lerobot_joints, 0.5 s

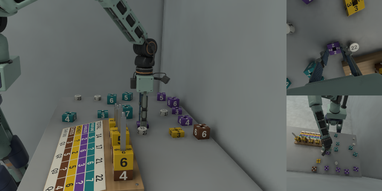R joints 34 61 37 92 -49 44 34, 562 -72 828, 0 0 -100, -14 -99 0, 43. Torso joints 416. Base. Camera 308 -993 1197, 25 93 -27, 97 -25 4
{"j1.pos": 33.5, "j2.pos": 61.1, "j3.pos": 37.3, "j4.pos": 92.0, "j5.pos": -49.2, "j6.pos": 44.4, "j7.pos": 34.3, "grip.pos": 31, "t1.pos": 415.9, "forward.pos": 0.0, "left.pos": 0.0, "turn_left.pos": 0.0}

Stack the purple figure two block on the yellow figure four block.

{"j1.pos": 35.1, "j2.pos": 57.0, "j3.pos": 39.3, "j4.pos": 93.5, "j5.pos": -46.5, "j6.pos": 46.8, "j7.pos": 32.7, "grip.pos": 23, "t1.pos": 415.8, "forward.pos": 0.0, "left.pos": -0.1, "turn_left.pos": 0.0}
